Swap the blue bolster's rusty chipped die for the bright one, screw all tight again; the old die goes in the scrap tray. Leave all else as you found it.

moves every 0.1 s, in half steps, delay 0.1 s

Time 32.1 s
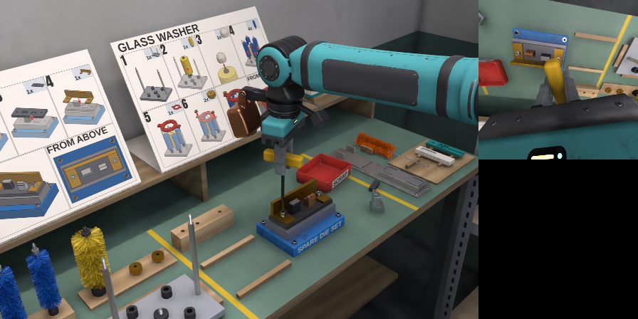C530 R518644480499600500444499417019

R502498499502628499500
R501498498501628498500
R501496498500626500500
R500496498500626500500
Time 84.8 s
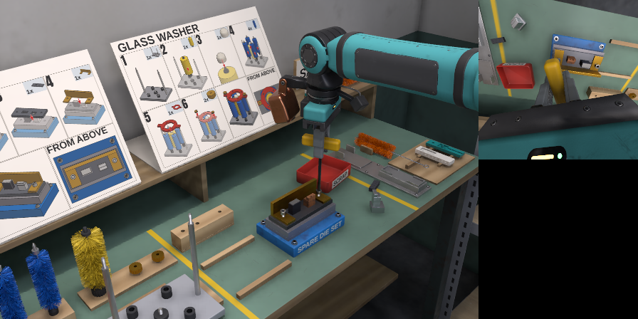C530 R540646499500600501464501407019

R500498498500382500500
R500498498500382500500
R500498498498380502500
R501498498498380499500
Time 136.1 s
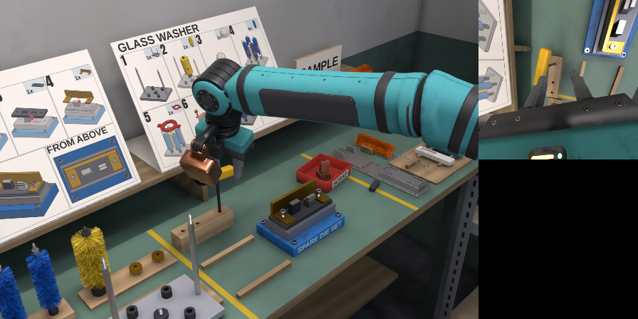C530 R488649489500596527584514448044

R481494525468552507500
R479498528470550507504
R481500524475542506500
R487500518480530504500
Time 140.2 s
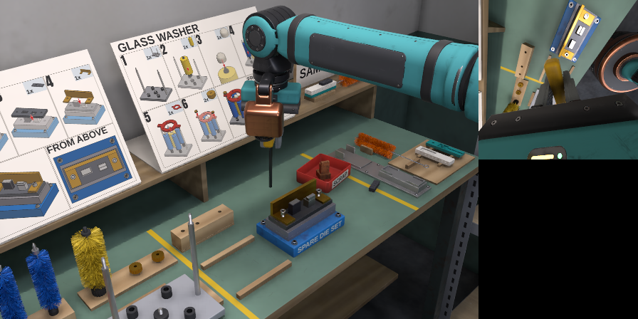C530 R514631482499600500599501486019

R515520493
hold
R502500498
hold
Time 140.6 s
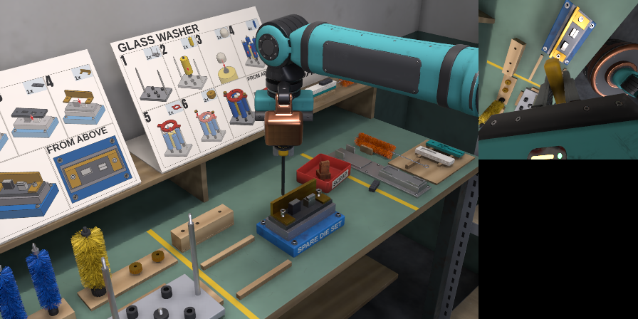C530 R518635481500600500600500493019

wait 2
R502512498
R502528498
R502540498
R502538498
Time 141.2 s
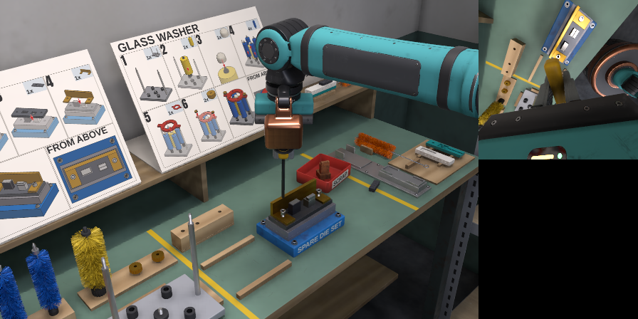C530 R518636480500600500600500492019

R502530498
R502518500
R502510500
R502506500
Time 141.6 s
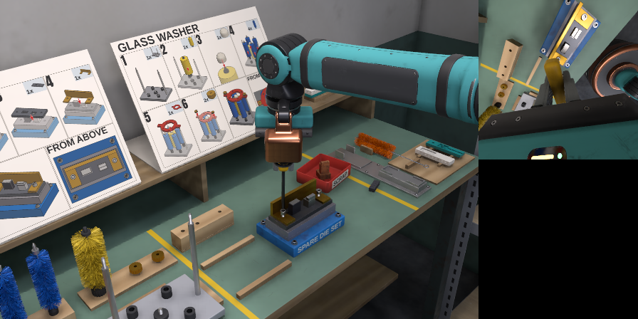C530 R518643480500600500600500492019

R502506498
R502508498
hold
hold
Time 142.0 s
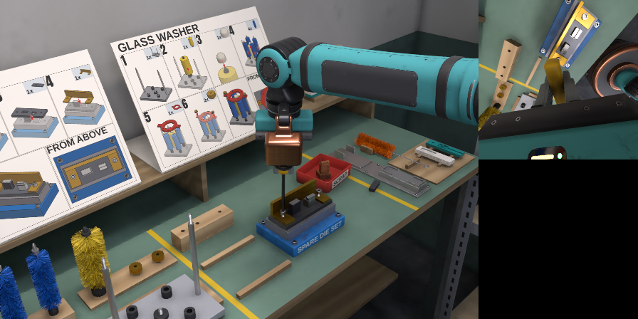C530 R519646480500600500600500493019

hold
hold
R502498500502544500500
R502498498502588500500
R502498500502620500500
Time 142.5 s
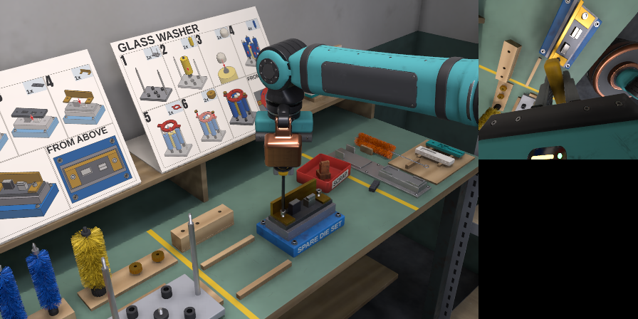C530 R519646480500600500600500491019

R502498499500624500500
R502498499500624500500
R501498499500624500500
R501498498503624500500
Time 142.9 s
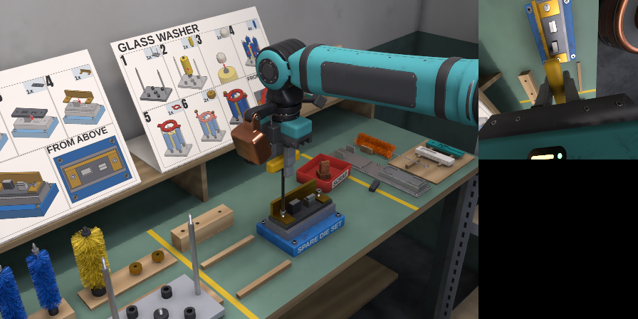C530 R518646480500600499560500420019

R503498499500624500500
R502498499500624500500
R502498498500624500500
R502498498502624500500
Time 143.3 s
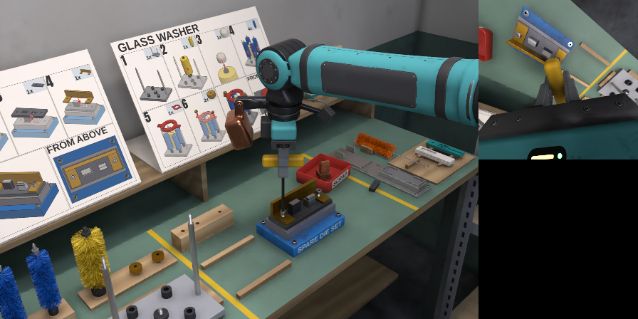C530 R518646480499600500484499401019

R501498497500624500500
R502498499500624500500
R501498499499624499500
R501498498498624499500
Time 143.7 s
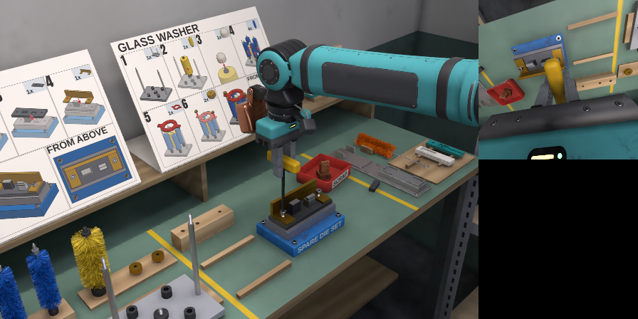C530 R518646480499600500418500443019

R501498498500624500500
R502498498500624500500
R502498498500624500500
R502498500498624500500
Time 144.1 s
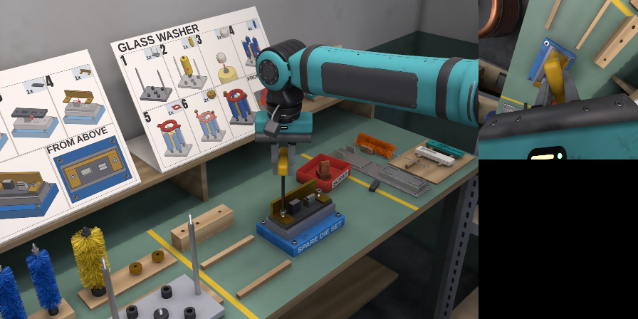C530 R518646480500600501402500520019

R502498499498624501500
R502498499498624501500
R501498499500624500500
R501498498500624500500
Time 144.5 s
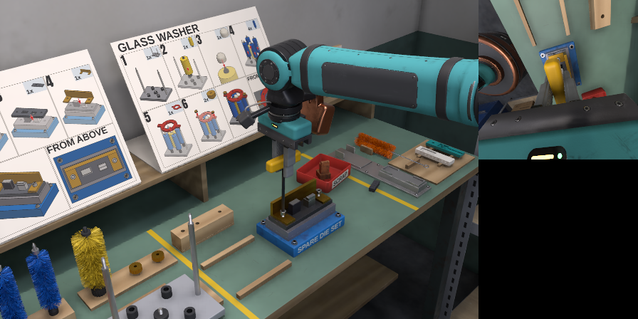C530 R519646480500600500446500584019

R500498500498624499500
R500498500498624500500
R502496500500616502500
R502490500500578502500
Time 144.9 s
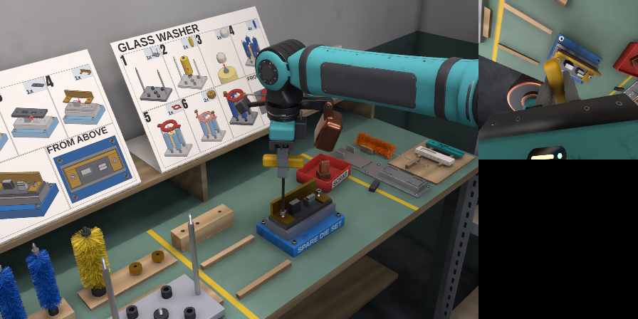C530 R518646480501600500524500597019

R502482499501526502500
R502482499500460500500
R502490499500410500500
R502496499500382500500
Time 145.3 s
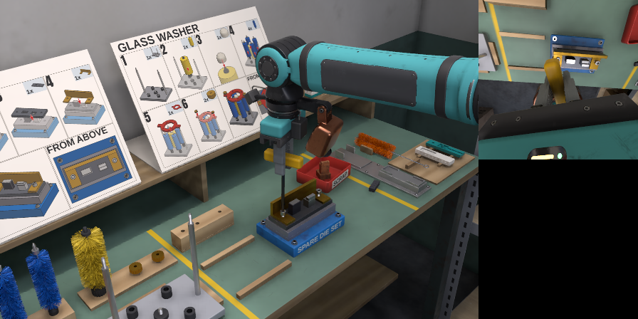C530 R518644481500600500547500588019

R502498499500374500500
R502498498502374500500
R500496498502374500500
R501496498500374500500
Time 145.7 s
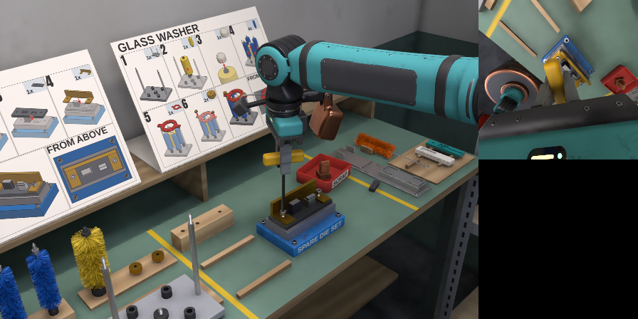C530 R518644481500600500471500596019

R501496498500372500500
R501498498499372502500
R502498499501374502500
R504498498501374502500
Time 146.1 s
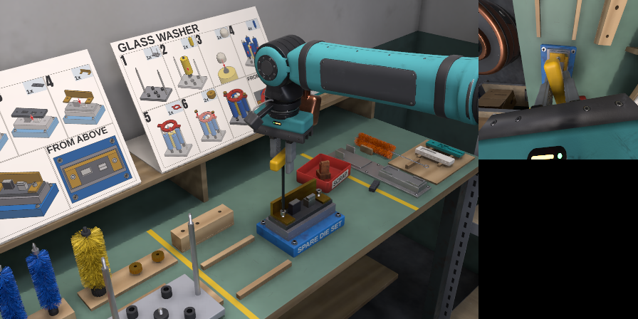C530 R518644480500600500410500543019

R503498497500374500500
R502496498500372500500
R502496498500372500500
R503496499499372502500
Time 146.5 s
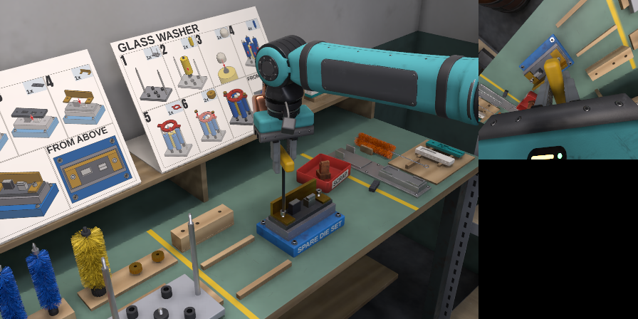C530 R518644480500600500407500464019

R503496499499374502500
R503498500500374500500
R502498499500374500500
R502498499500372500500
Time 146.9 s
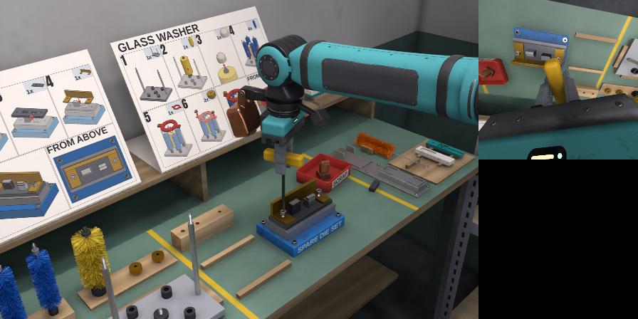C530 R519644480500600500463500407019

R502496500500372500500
R502498500500374500500
R502498499500374500500
R503498499500374500500
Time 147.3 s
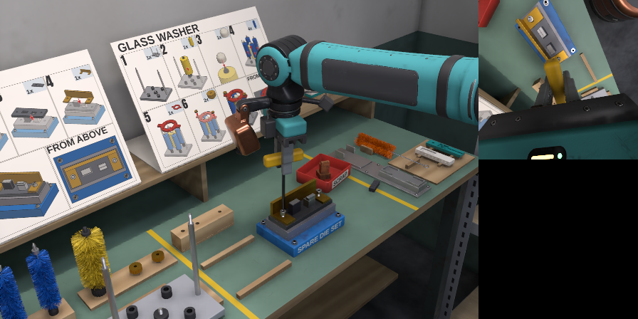C530 R519644480500600500544500410019

R501498498500372500500
R502500499500372500500
R502502499500380500500
R502506499500422500500
